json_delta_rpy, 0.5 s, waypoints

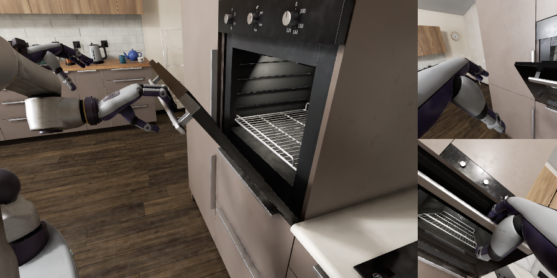R 426 -23 1172, 76 -22 -61, 58 -18 79, 60, tips 16 13 137, 26 88 138, 6 90 138, -15 90 134. L 315 326 1239, 67 -9 -74, -60 -64 -47, 106, tips 17 12 136, 28 -115 137, 5 -116 138, -18 -116 134. Camera 167 -565 1396, 54 71 -45, 80 -60 0

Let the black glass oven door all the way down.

{"right": {"position": {"x": -52.1, "y": 14.5, "z": 39.2}, "rotation": {"roll": 0.6, "pitch": 3.0, "yaw": 0.0}, "grip": 0.56, "thumb": {"thumb_x": 0.1, "thumb_y": -0.1, "thumb_z": 0.0}, "index": {"index_x": -0.2, "index_y": 0.3, "index_z": -0.7}, "middle": {"middle_x": 0.0, "middle_y": 0.4, "middle_z": -0.1}, "ring": {"ring_x": 0.1, "ring_y": 1.2, "ring_z": 0.0}}, "left": {"position": {"x": -0.2, "y": 0.1, "z": 0.0}}}
